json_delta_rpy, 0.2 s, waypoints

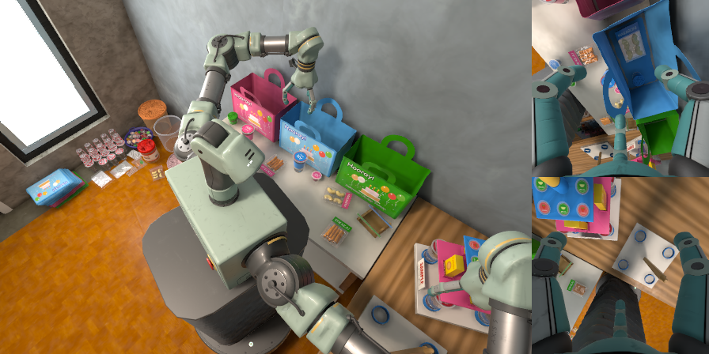R 369 -472 376, 24 -18 -95, -95 -26 -19, 142, tips 0 -82 147, 71 41 147, -71 41 147. L 511 309 296, 1 0 -100, 92 40 1, 99, tips 0 58 147, 49 -29 147, -50 -29 147. Base. Camera -82 -332 1033, 31 47 -82, 83 -56 0

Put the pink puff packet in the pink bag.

{"right": {"position": {"x": 0.0, "y": -0.1, "z": -0.1}}, "left": {"position": {"x": -4.5, "y": -83.9, "z": -7.1}, "rotation": {"roll": 0.0, "pitch": 0.1, "yaw": 9.0}, "thumb": {"thumb_x": 0.0, "thumb_y": -0.3, "thumb_z": 0.0}, "index": {"index_x": 0.3, "index_y": -0.3, "index_z": 0.0}, "middle": {"middle_x": -0.3, "middle_y": -0.3, "middle_z": 0.0}}, "base": {"forward": -0.1, "left": 0.0, "turn_left": 0.0}}
